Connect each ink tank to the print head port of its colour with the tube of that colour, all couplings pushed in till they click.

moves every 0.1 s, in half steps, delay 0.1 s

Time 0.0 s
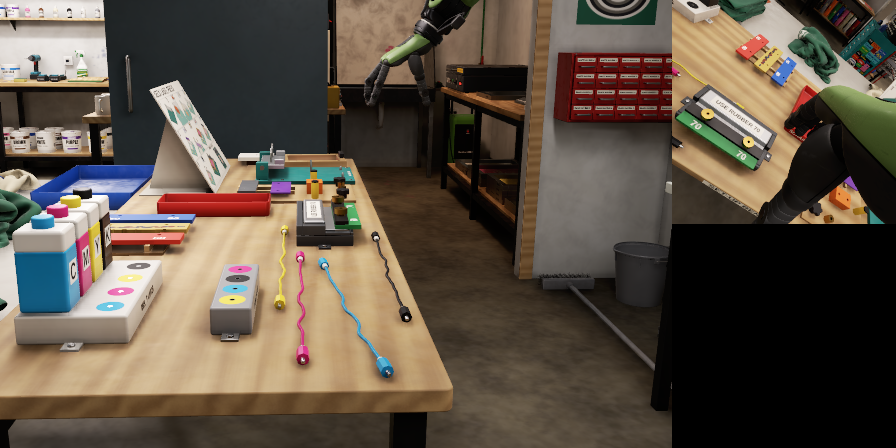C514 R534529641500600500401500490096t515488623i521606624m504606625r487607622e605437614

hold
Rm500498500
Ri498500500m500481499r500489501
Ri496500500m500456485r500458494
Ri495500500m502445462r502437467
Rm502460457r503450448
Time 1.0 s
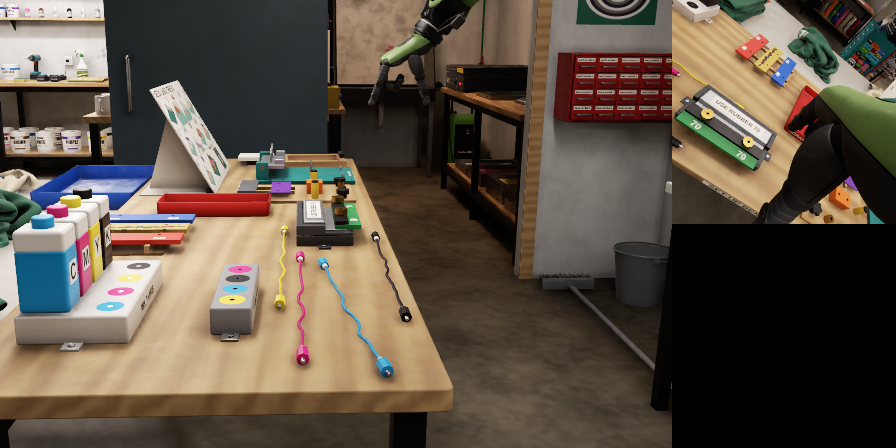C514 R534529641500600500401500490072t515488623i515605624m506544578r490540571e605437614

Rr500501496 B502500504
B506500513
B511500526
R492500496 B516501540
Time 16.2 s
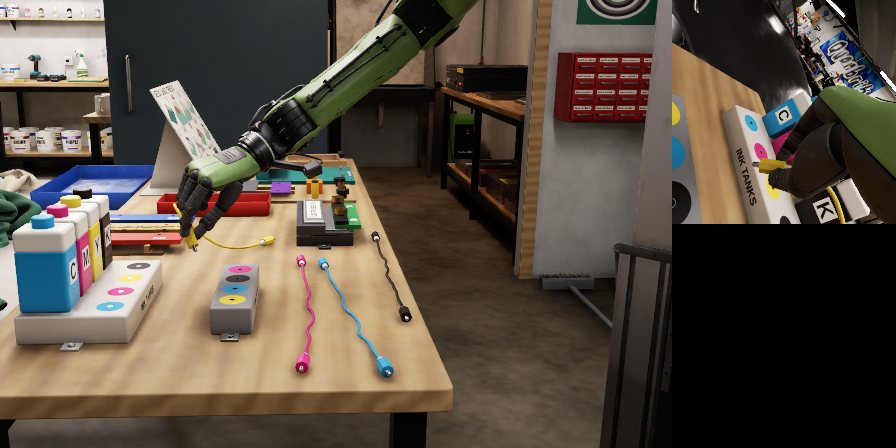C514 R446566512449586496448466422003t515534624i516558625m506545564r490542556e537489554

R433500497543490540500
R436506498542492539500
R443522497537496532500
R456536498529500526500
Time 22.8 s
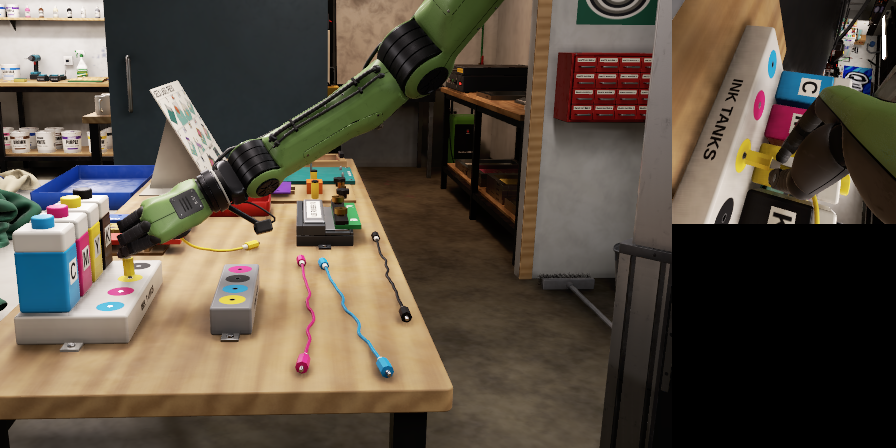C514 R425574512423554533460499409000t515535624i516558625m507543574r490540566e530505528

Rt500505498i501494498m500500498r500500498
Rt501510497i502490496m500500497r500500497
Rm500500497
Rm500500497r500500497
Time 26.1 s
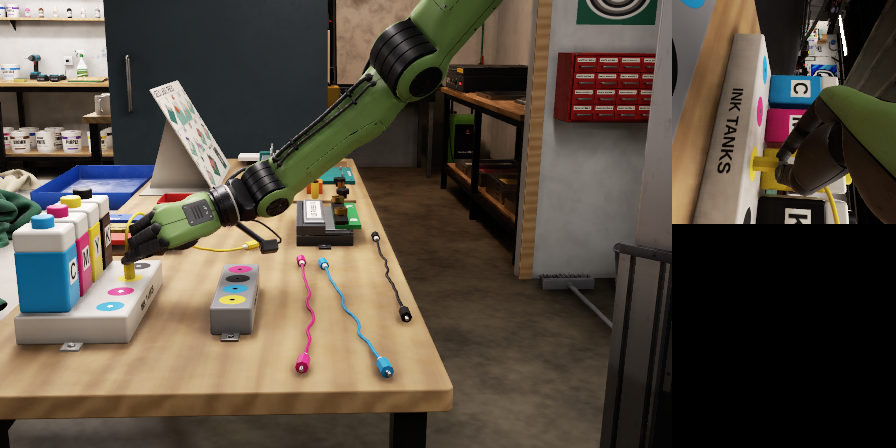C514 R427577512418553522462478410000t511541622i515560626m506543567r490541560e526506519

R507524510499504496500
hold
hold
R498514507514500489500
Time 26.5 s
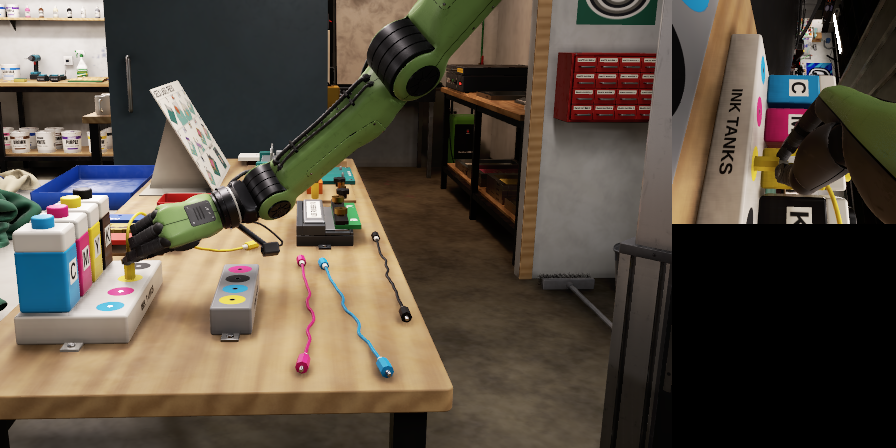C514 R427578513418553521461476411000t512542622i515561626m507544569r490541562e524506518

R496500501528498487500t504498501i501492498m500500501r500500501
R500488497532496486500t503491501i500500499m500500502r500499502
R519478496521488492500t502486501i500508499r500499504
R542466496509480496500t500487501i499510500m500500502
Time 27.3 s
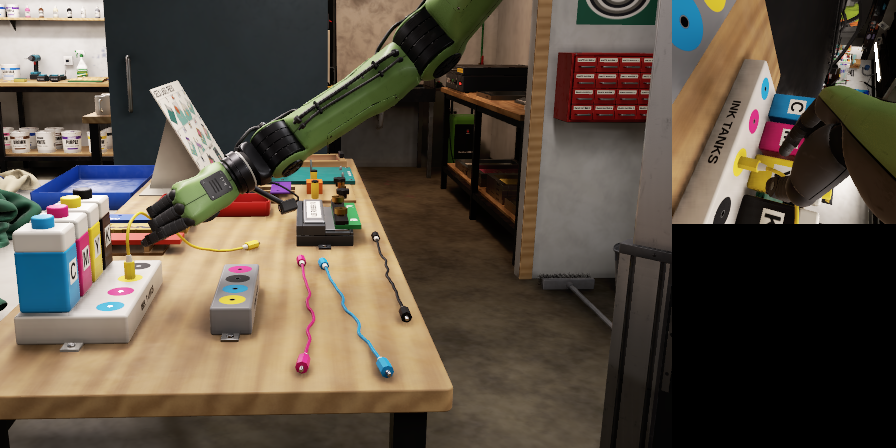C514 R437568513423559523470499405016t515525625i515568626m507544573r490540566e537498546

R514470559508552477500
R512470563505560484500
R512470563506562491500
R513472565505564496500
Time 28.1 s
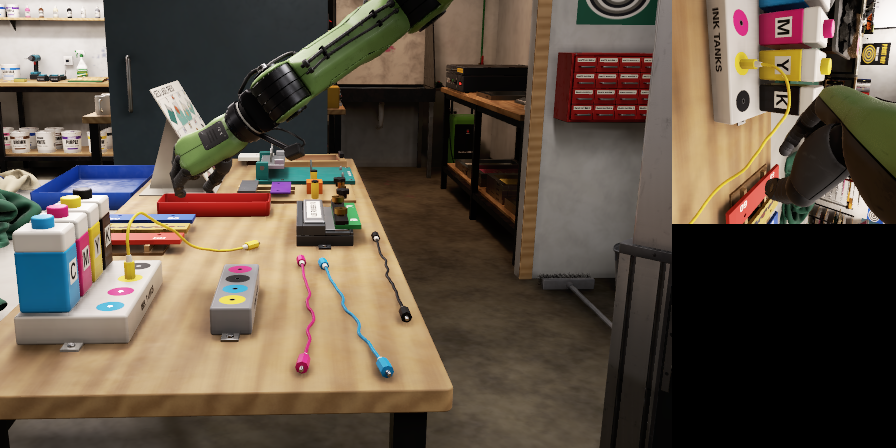C514 R445556541473568568412511454017t515525625i515569626m507544574r490540566e532482556

R510472567505562514500
R512472566505560514500
R511474562505556514500
R512476556505548514500
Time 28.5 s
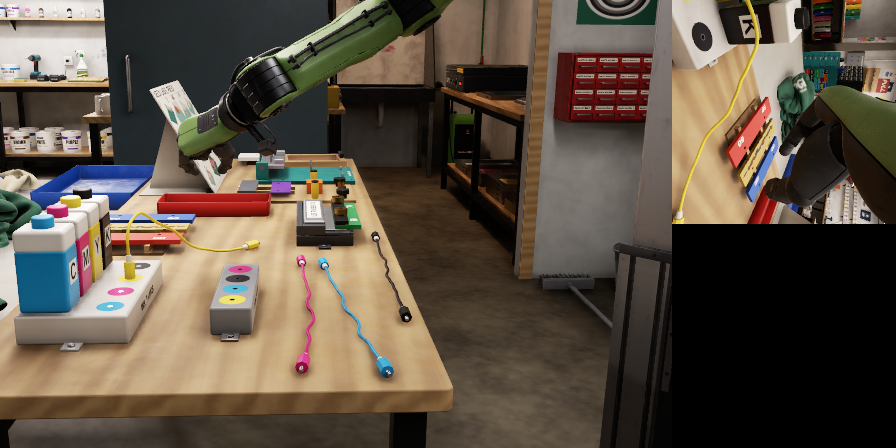C514 R448550555500565576400503497017t515525625i515569626m507544574r490540566e530484553

R510480547504540512500
R508482537503530510500
R506488521502518506500
hold
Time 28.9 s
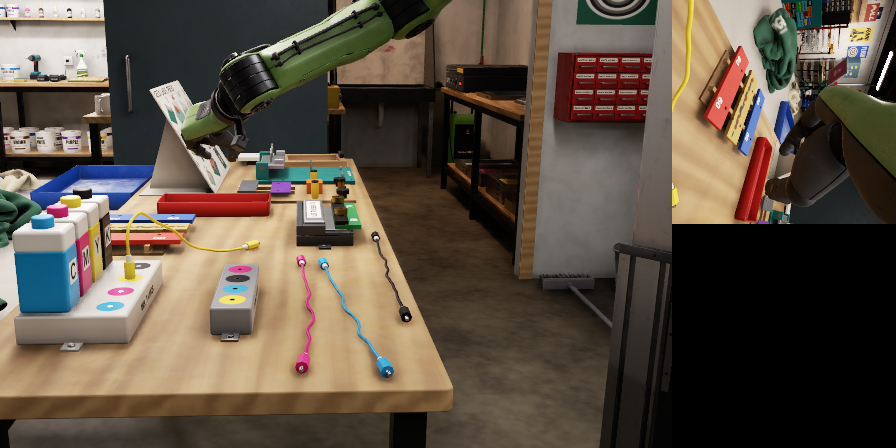C514 R451546565517564575404494527017t515525625i515569626m507544574r490540566e527485550

hold
hold
R500504500
R500514500e500514500
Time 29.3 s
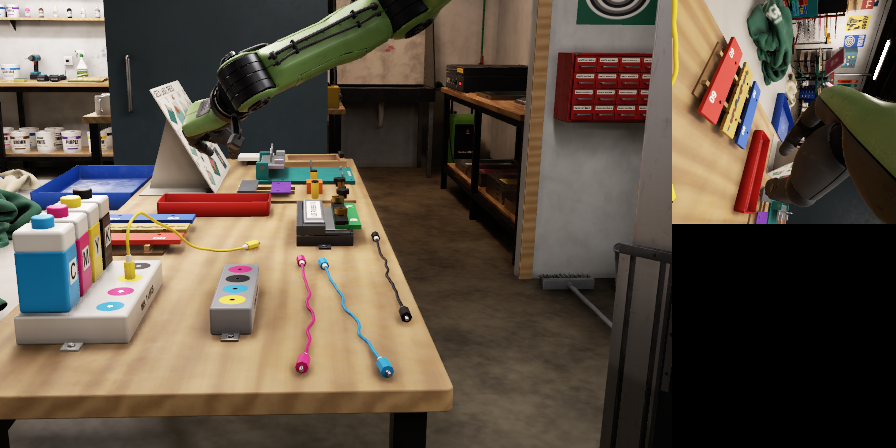C514 R451546566519563575405493529017t515525625i515569626m507544574r490540566e527485550

R500528500e500530500
R500542500e500542500
R499554498e500550497
R499556498e500552497
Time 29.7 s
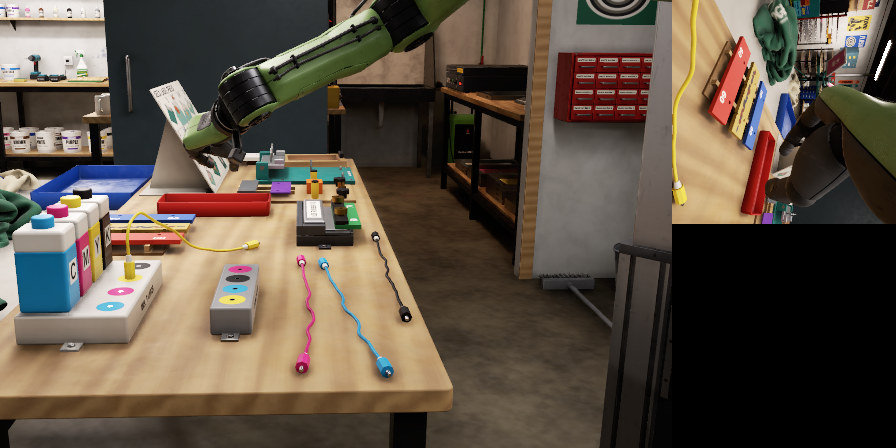C514 R451552566518564575405493529017t515525625i515569626m507544574r490540566e527490550

R500552497e500550497
R502548499e500546500
R500548500e500546500
R500548500e500546500
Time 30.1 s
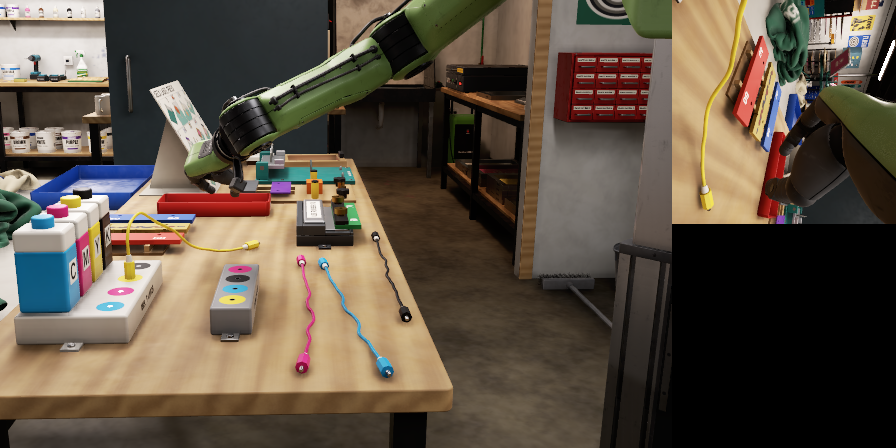C514 R451564566519564575405494529017t515525625i515569626m507544574r490540566e527500550

R499546498e499546498
R499546498e500546500
R499540498e498544501
R499528498e498534501
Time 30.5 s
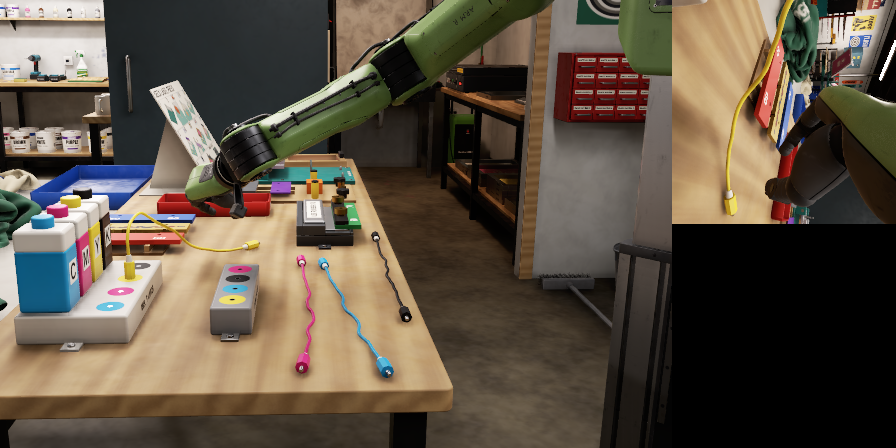C514 R451573566519564575405494529017t515525625i515569626m507544574r490540566e527510550

hold
hold
hold
R503500500
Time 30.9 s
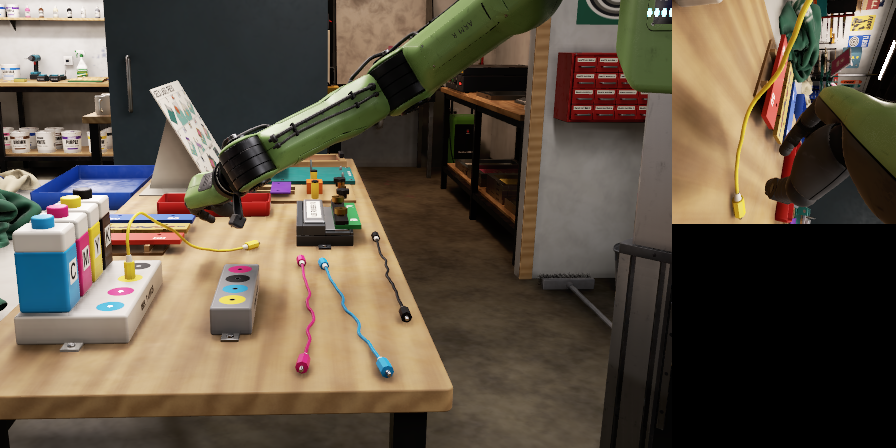C514 R451576566518563575405493529017t515525625i515569626m507544574r490540566e527515550

hold
R502502503500502500500
R504502519500516500500
R509504538501532502500
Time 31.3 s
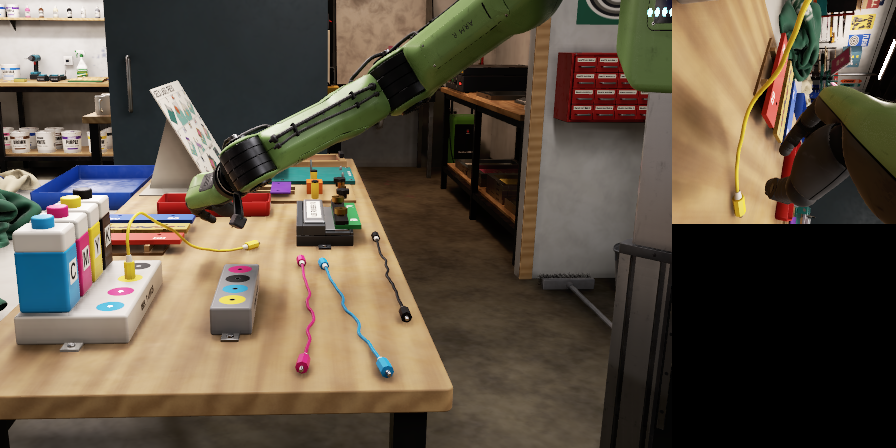C514 R451576566520563575405493531017t515525625i515569626m507544574r490540566e527514550

R514512552500542503500
R516518555496544505500
R516526548495538506500
R513528538493526508500
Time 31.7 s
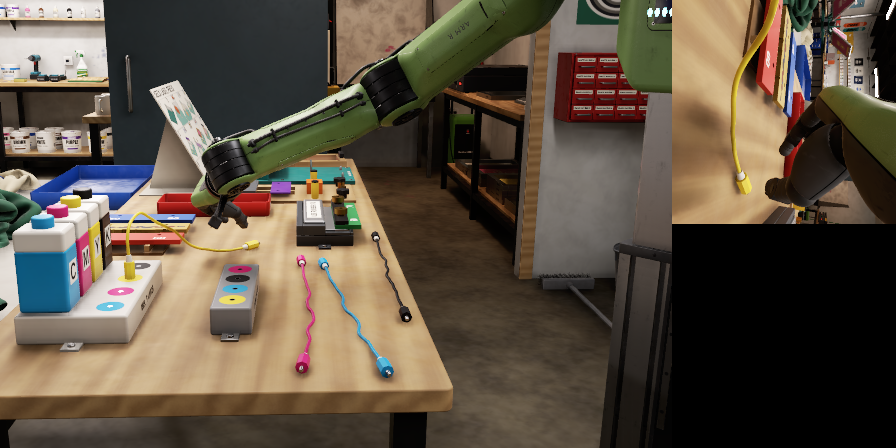C514 R455579576539565565418492557017t515525625i515569626m507544574r490540566e524518544

R510520520496514505500
R505508506
hold
hold
R506512508498500497500t500502500i500498500
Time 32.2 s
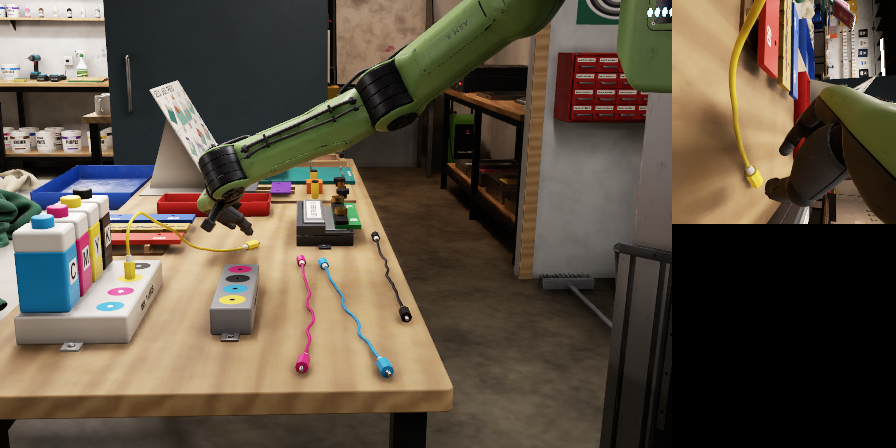C514 R456583580543568559424491565017t515525625i515569626m507544574r490540566e522520540

R510524517497502492500
R513530518495502494500i500499500
R511530514495500494500
R510528510495498494500
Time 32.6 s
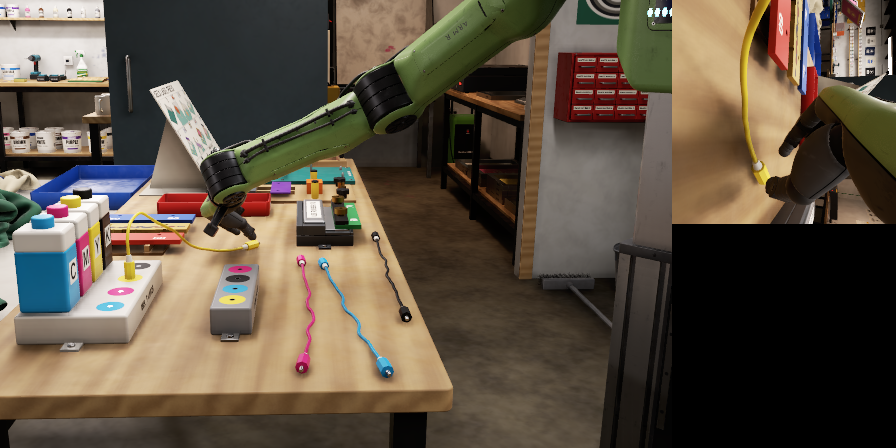C514 R458587583546568558425495566014t515526625i515567626m507544574r490540566e521521538

R508524507495498496500
R502514503
hold
hold
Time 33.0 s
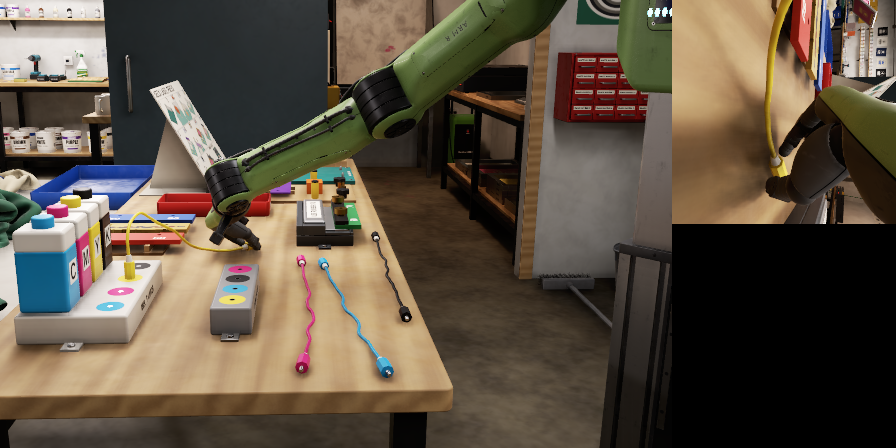C514 R460592584547568556424500565014t515527625i515568626m507544574r490540566e521522536

hold
R502502499500498500500t500506500i500495500
R502504499
R500504497499498498500t500505500i500494500
Rt500505500i500494500
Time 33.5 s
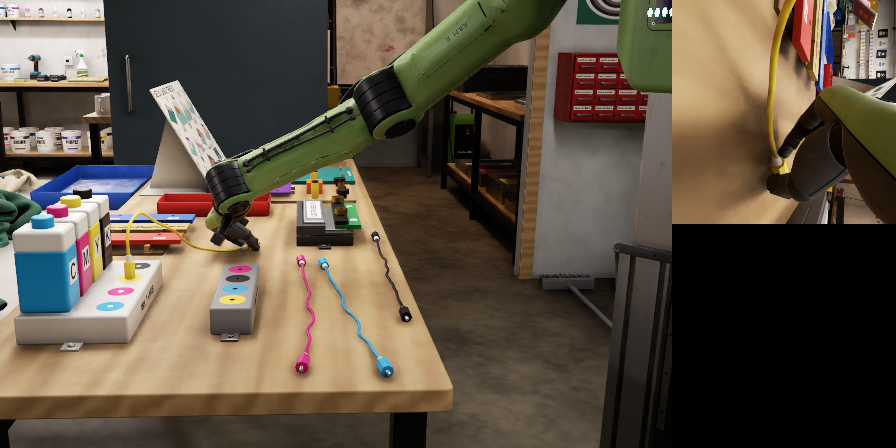C514 R460592584547568556423500564008t515531625i515564626m507544574r490540566e521522536

Rt501505500i501494500
Rt500503500i500497500
Rt500504498i501493498
Rt501508497i502489496m500500498r500501498
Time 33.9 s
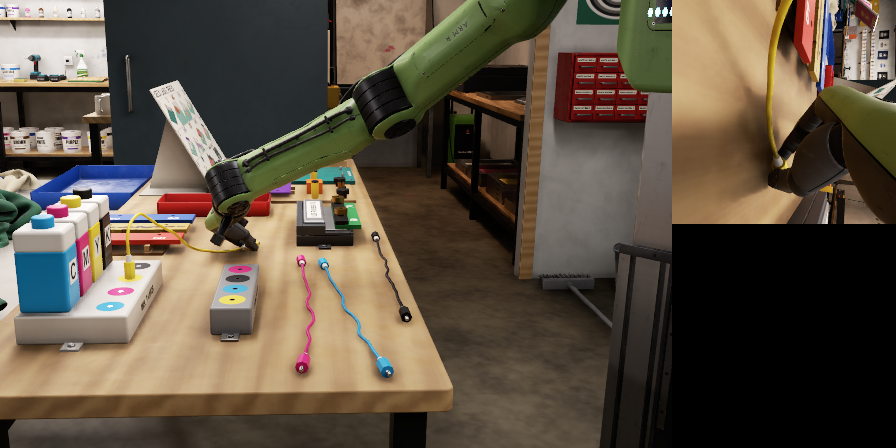C514 R459592584547568556423500564004t515534625i515562627m507544574r490540566e521522536

R500496500500502500500t501513495i502485494m500500497r500500497
R499466496506508498500t502519493i503481492m500500497r500500497
R497434482512514499500t501515495i502487495m500500497r500500497
R496426451514508505500t501509497i501492497m500500497r500500497
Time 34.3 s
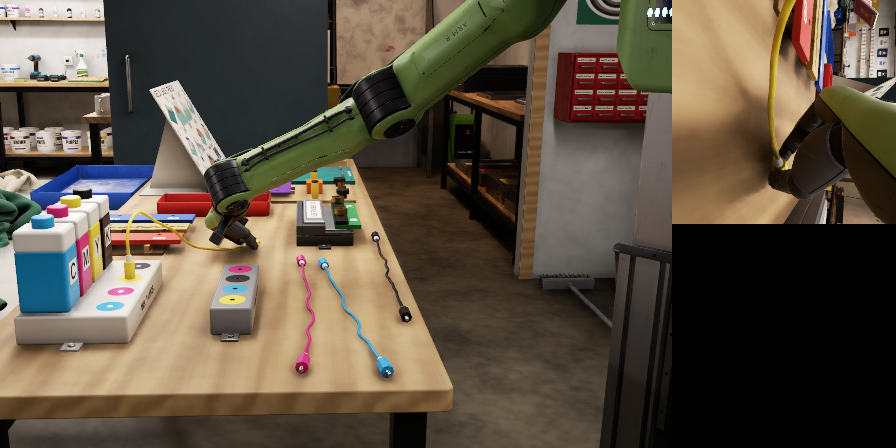C514 R459590584549567556425500566003t515534624i516559625m507544571r490540563e520522536

R500438420512496513500t501510497i501490497m500500497r500500497
R505456396506484525500t502512496i502488496m500500497r500501497
R510472390498478537500t502514495i503486495m500500497r500501497
R513484393489476538500t502516495i503484494m500500497
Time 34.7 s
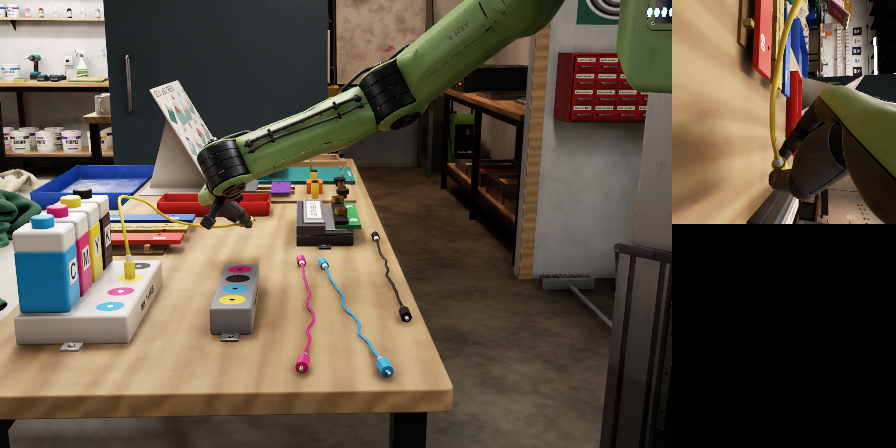C514 R458577569541567562424487564003t515534624i516560625m507544568r490541559e524519543

R512488406484476535500t502518494i503482493m500500497r500501498
R507490422483478530500t502519493i503480492m500500497
R506494441482484523500m500501498r500501499
R504498465490490513500r500501499
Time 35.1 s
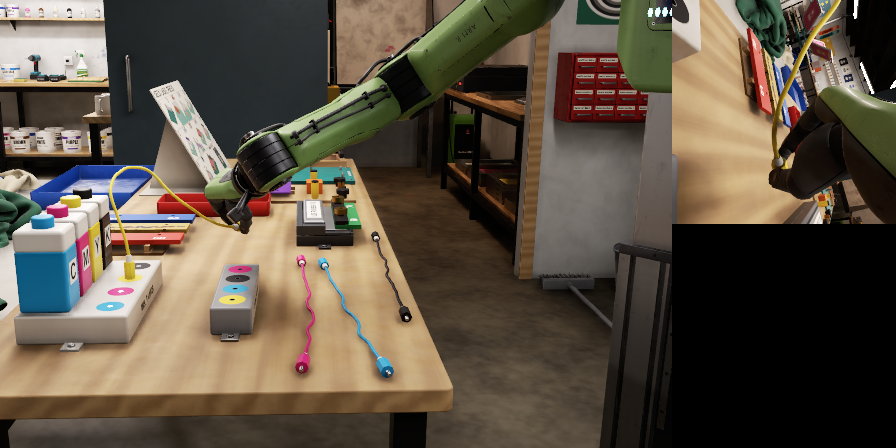C514 R460574550511580559419473552002t515535624i517560625m507544564r490542557e530516551

Rt502513496i500486495
Rt502508498i499491497
hold
hold
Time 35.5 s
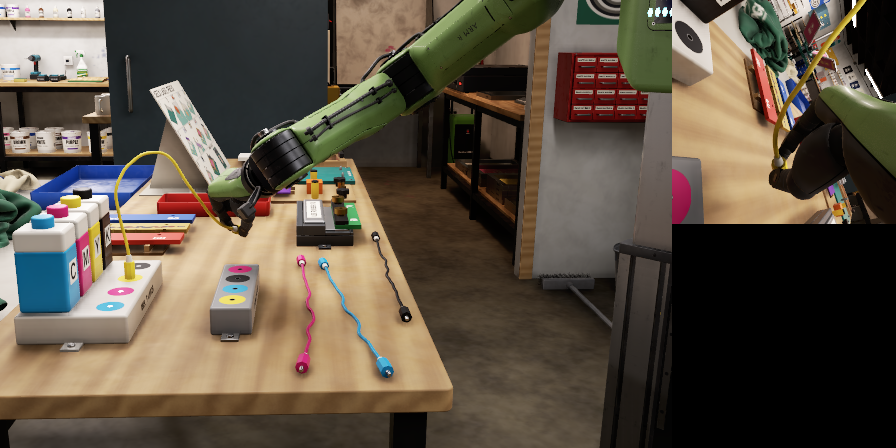C514 R460574545504583556419470550003t515534624i516560625m507545563r490543556e531515553

hold
B498500500
B487500500
B472500500
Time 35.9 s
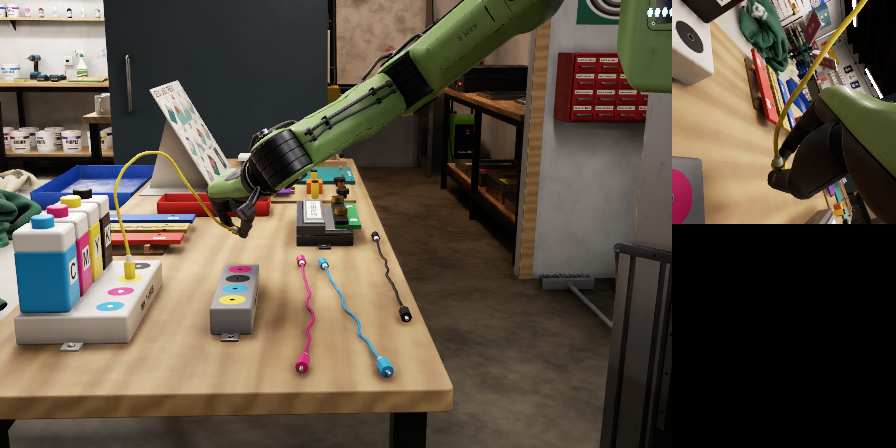C514 R460574545505583556419471550004t516534624i516560625m507545563r490543556e531515553

B459500500
R508498507498500501500 B455500500
R505498504 B462500500
B478500500
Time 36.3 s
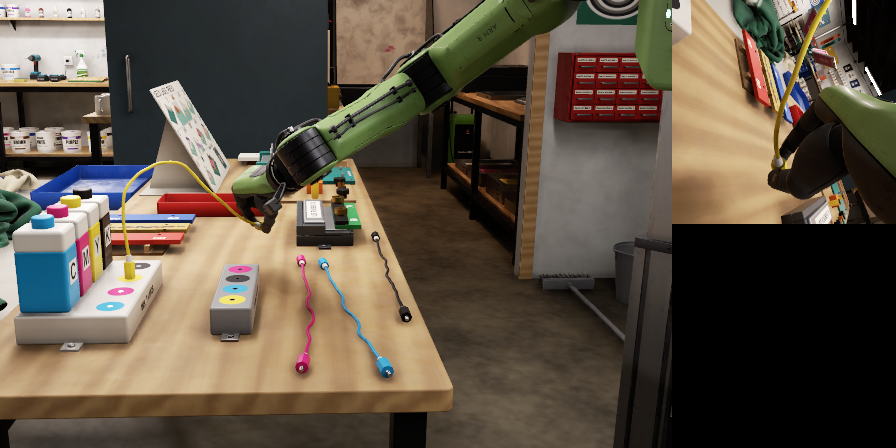C514 R471574556505583555419471551004t516534624i516560625m507545563r490543556e541515563

hold
hold
hold
hold
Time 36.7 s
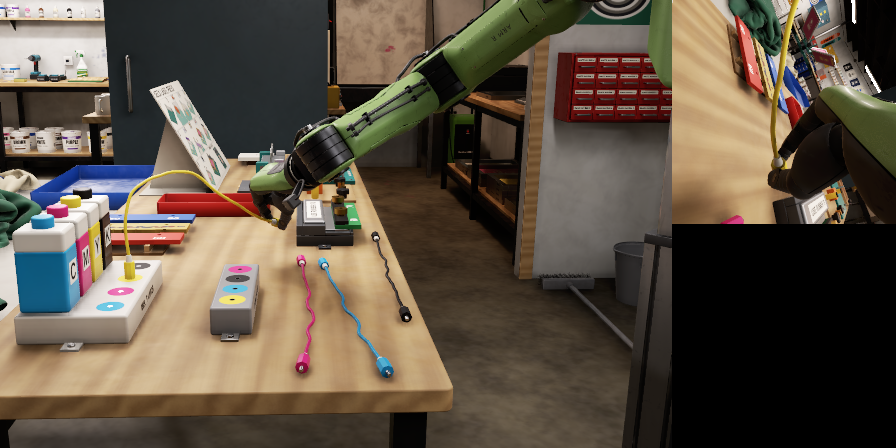C514 R475574559504583556419471550004t516534624i516560625m507545563r490543556e545515567

hold
hold
hold
R497500492498500501500
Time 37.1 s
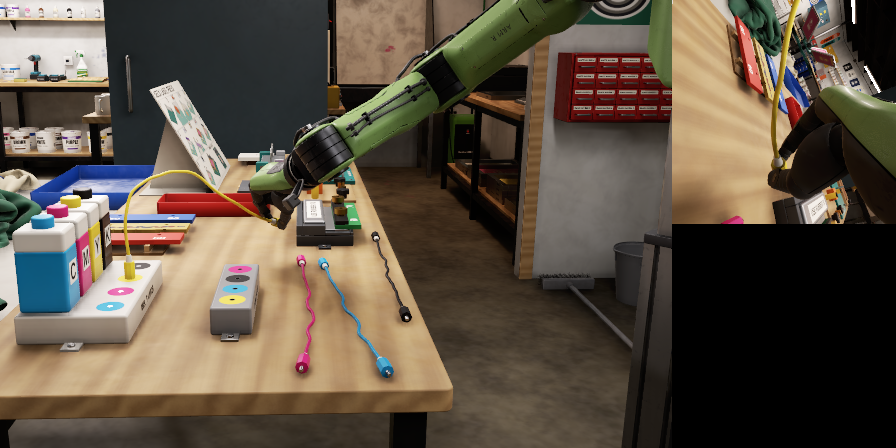C514 R475574559504583555419471550004t516534624i516560625m507545563r490543556e545515567

R499494468490496510500
R499486438477492520500
R495480414468488527500
R492480399460486527500
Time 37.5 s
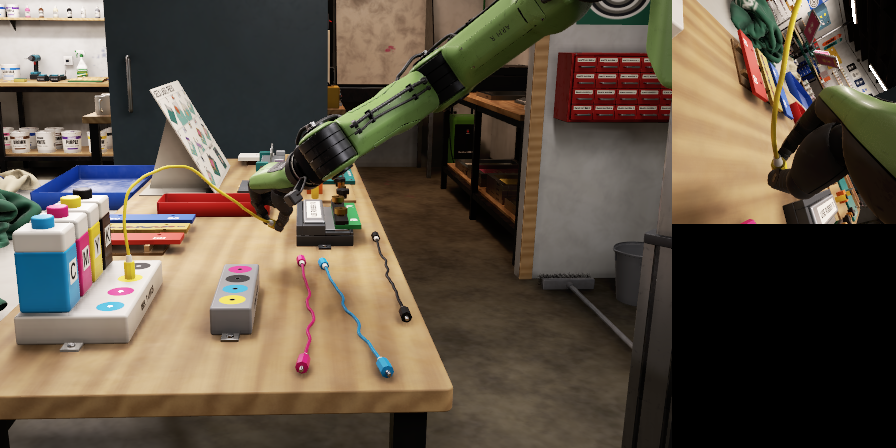C514 R474573553497587549419469551004t516534624i516560625m507545563r490543556e545514567

R488480394456486528500
R489482396452486526500t501512497i501489497
R490482400450486523500t501510497i501491497
R491484402450486520500t501511496i502489496
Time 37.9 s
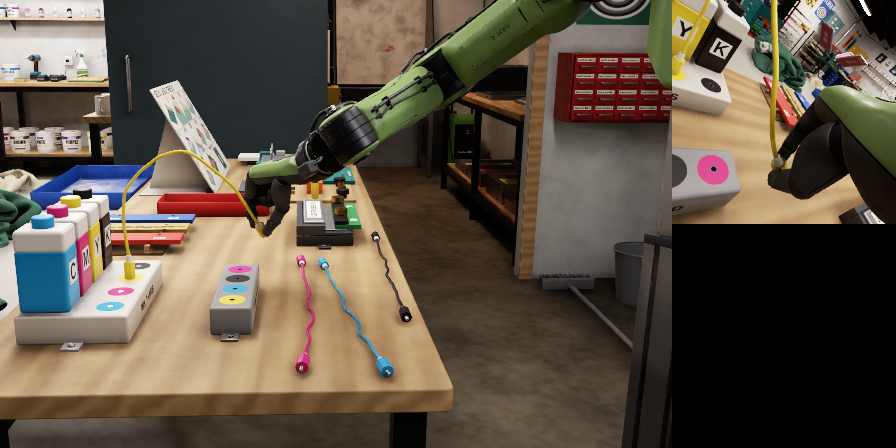C514 R471569530475595519421469552004t516534624i516560626m507545563r490543556e545514567

R490484403448484517500t501509497i502490497
R488486404448484514500t501511497i502489497
R487490410448484511500t501513496i502487496
R488498414449484508500t501515495i502485495
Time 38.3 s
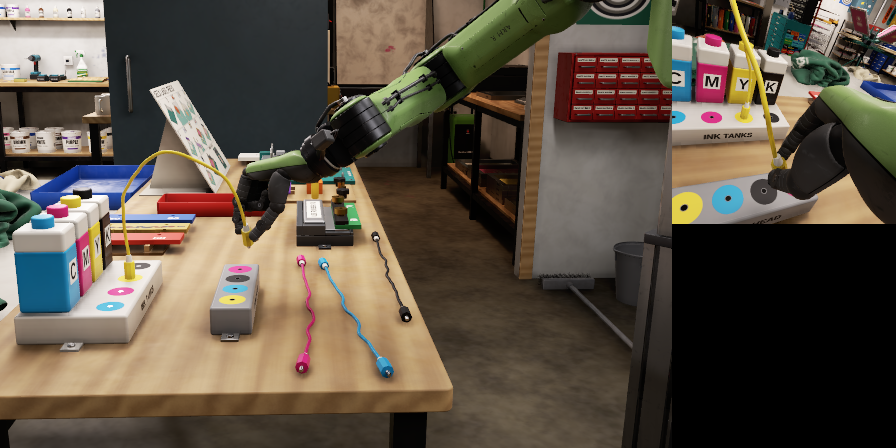C514 R469565509464591481418479553004t516534624i516560626m507545563r490543556e546515567

R489514428454484505500t502517494i503483493
R490532443463482500500t502519493i503481492
R492548466477484500500t502520493i503480492
R496552488492488499500
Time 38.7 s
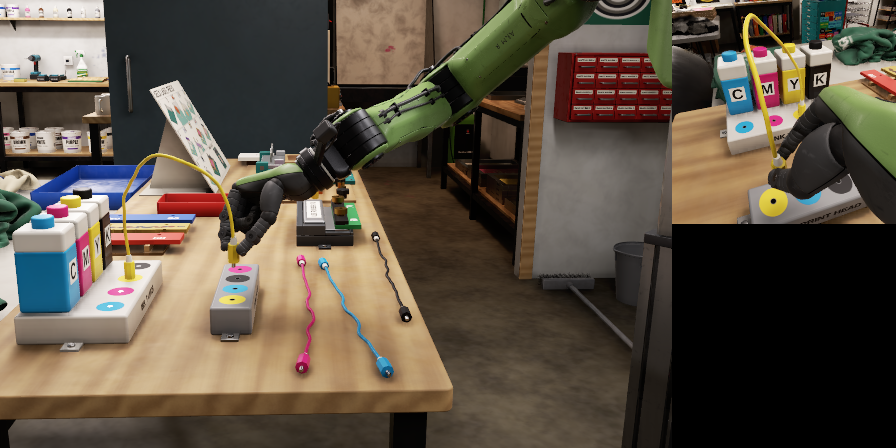C514 R466567492465578449413493548003t516534624i517559625m507545563r490543556e549522563

R499534498t502517494i502484494
R500514500t501511497i501490497
Rt501509497i501491497
R501500502
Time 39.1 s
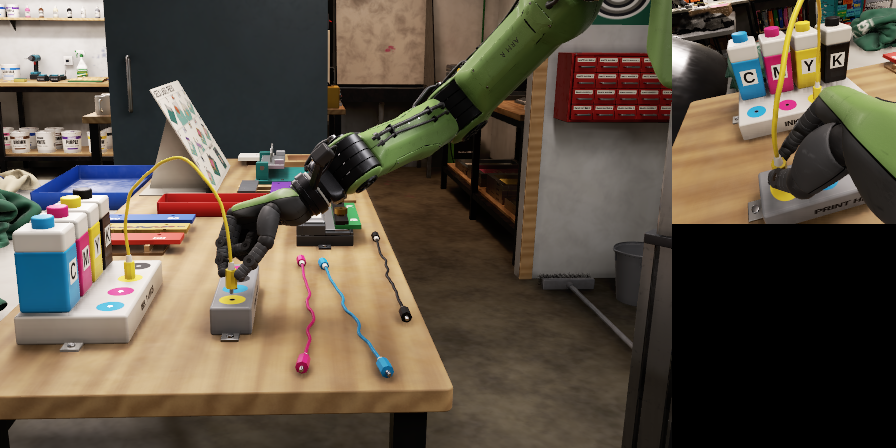C514 R466575490468576444410495544003t516534624i516560625m507545563r490543556e552527561

R501498502500498500500
hold
R500500500
R500502500502502499500
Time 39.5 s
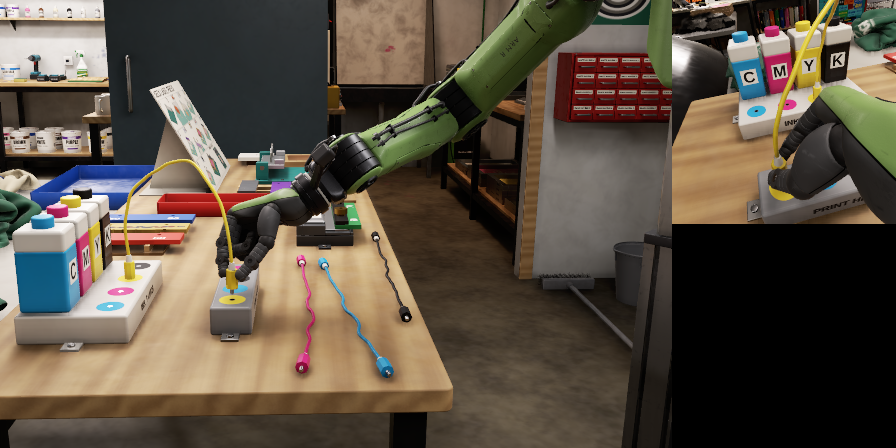C514 R466575490469576443410495543004t516534624i516560625m507545563r490543556e552526561

R500508500500506497500
R501510502499506496500
R501510502
R500508500
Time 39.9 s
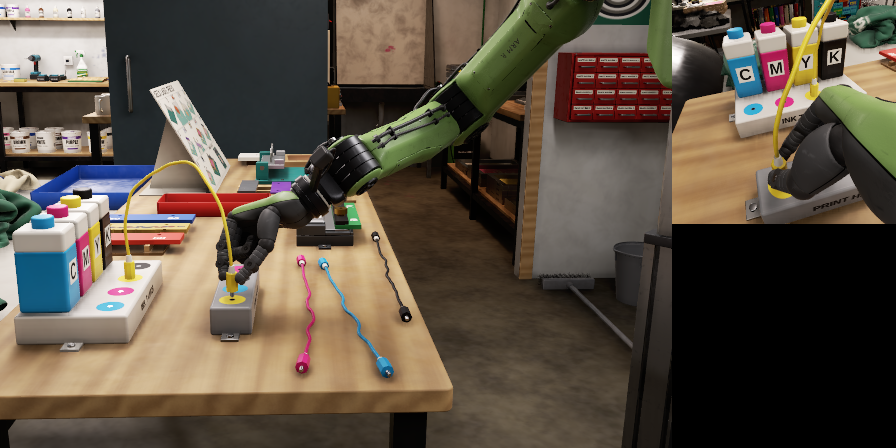C514 R466576490468577444411496546004t516534624i516560625m507545563r490543556e552528560

R500506500
R500504500
hold
Rt501511497i502489497
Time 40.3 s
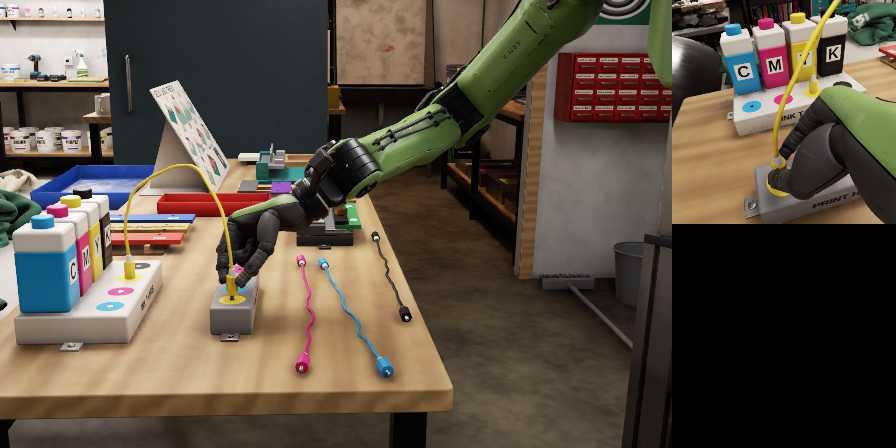C514 R466577490468577444411497546004t516534624i516560625m507545563r490543556e553528559

Rt501513496i502487496
Rt501515495i502485495
Rt501516495i502483494
R500504500t502522492i504478491
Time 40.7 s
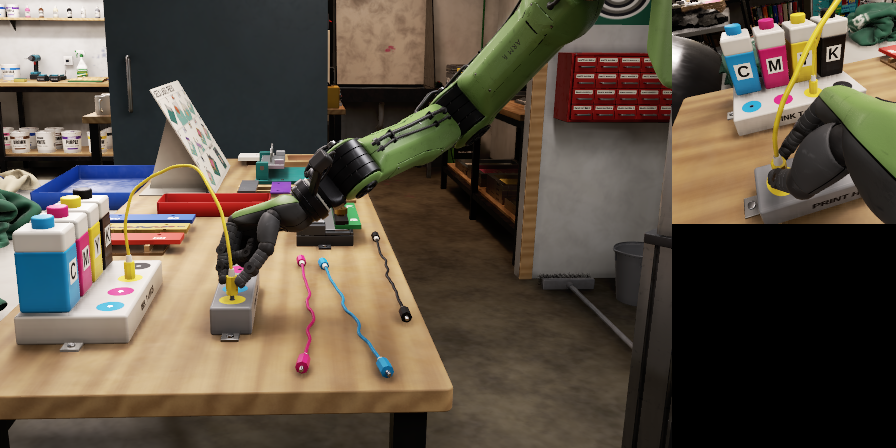C514 R466577490468577444411497546003t516534624i516560626m507545563r490543556e553528559

R500506500500498500500t503527489i505473488
R500508500501494502500i501473487
R497510502t503528488i497474486
R498512504503496500500t505527488i502473487
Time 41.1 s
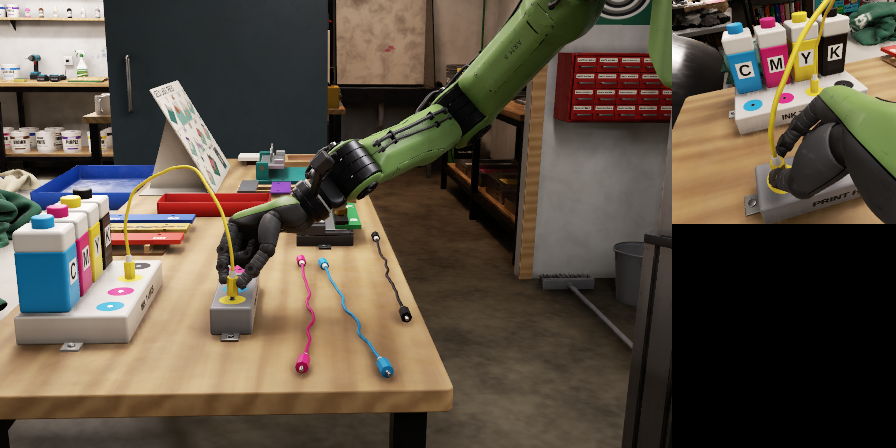C514 R466577490469577444410496544002t515535624i519559626m507545563r490543556e553528560

hold
hold
hold
R497514502502498499500t506532485i505471485
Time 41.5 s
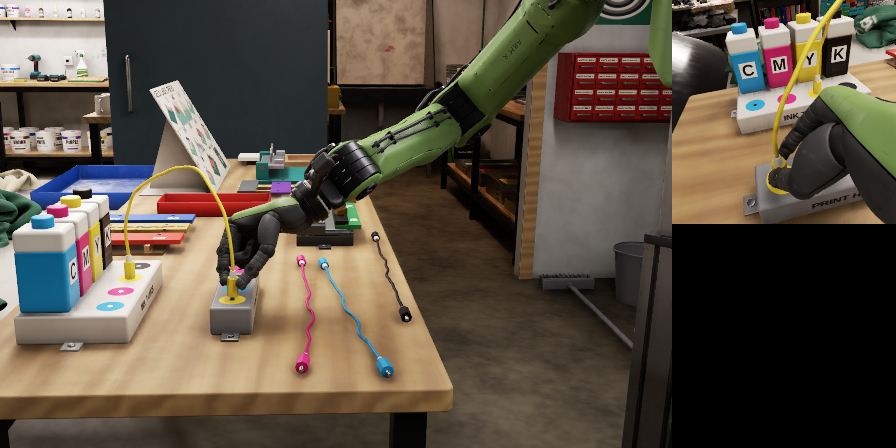C514 R466578490470577444410495542003t515534624i517558625m507545563r490543556e553528560

R497518502503496500500t506534483i506468483
R498520504503494500500t505535483
R501522504503494500500
Ri507467482
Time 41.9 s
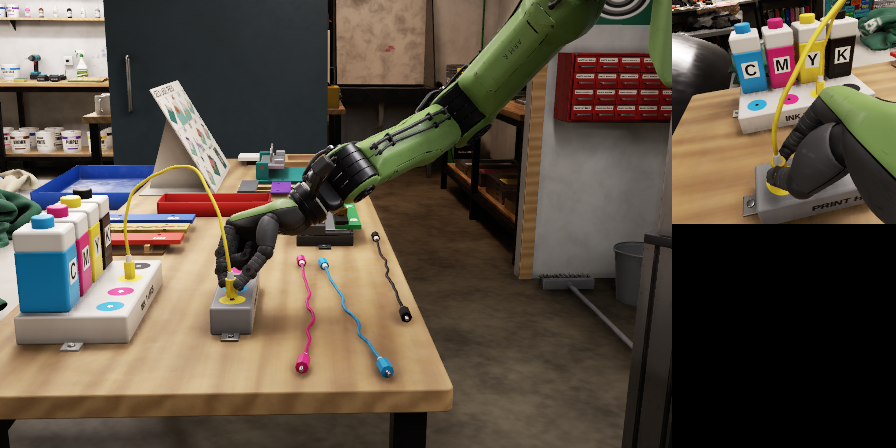C514 R466578490470577443408494540002t518535624i516559625m507545563r490543556e553528560

Rt501534483
hold
hold
R500514503502504496500t500518494i503482493
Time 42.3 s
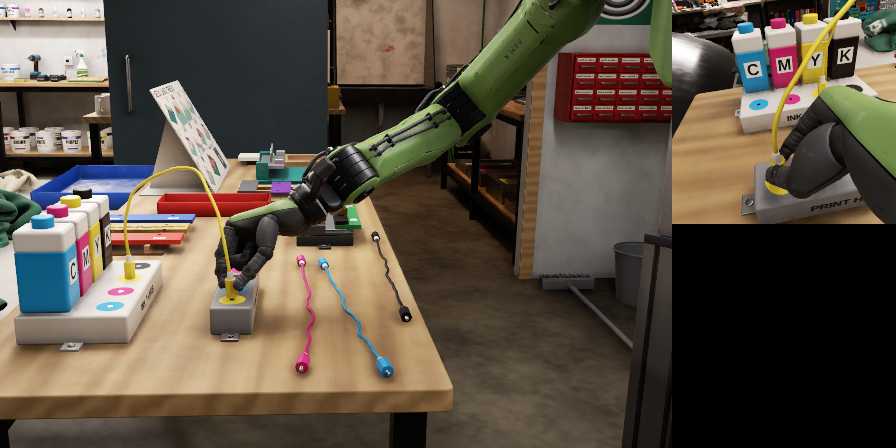C514 R466579490471577443408493538002t519536624i516559625m507545563r490543556e553528560

R501510502500506497500t500499500i500499500
R500508500499506496500t500498500i500501500
R500506500499506496500t500497500i500502500
R499500498499506498500t499498500i500503500
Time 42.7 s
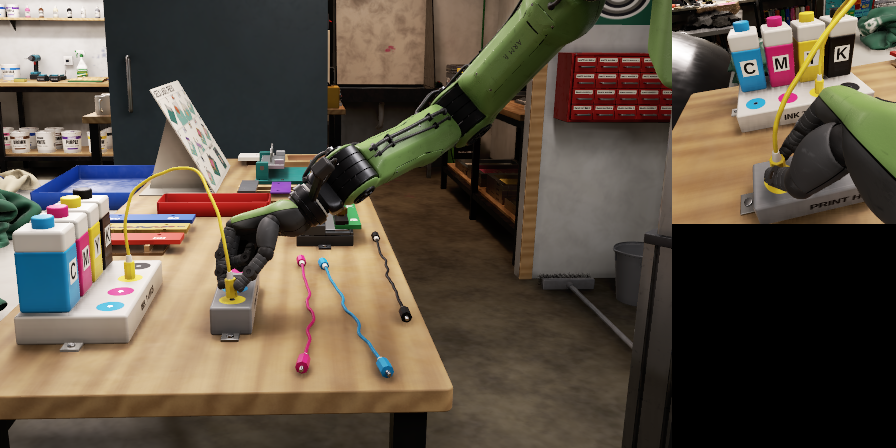C514 R466579491470577444409495541005t520533624i516561626m507545563r490543556e553529560

R502496499499506498500
R503488498495510496500t500499500i500501500
R503480498492516496500t499499500m500500502r500499502
R502474499496514498500t498499500m500501504r500499505
